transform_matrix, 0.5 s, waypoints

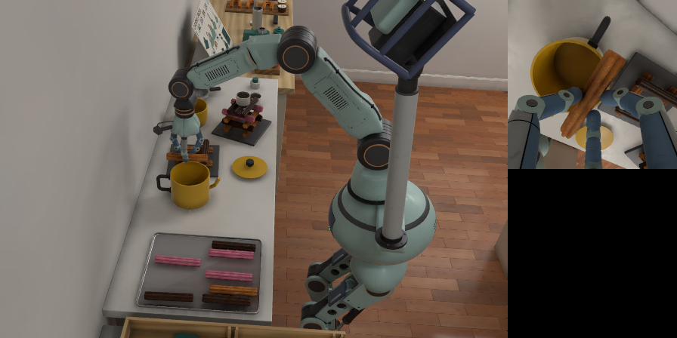R 553 26 1004, -1 1 -100, 18 -98 -2, 24, tips 0 -23 147, 16 10 145, -15 11 146. Base. Camera 134 1317 2036, 12 -77 -63, -98 -19 5
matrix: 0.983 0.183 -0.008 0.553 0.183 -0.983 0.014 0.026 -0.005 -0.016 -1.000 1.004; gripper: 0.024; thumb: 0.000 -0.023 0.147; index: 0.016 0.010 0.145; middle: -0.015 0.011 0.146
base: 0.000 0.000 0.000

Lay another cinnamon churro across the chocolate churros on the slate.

matrix: 0.978 0.208 -0.002 0.583 0.208 -0.978 0.014 -0.142 0.001 -0.014 -1.000 0.978; gripper: 0.010; thumb: 0.000 -0.018 0.146; index: 0.015 0.008 0.145; middle: -0.013 0.008 0.144
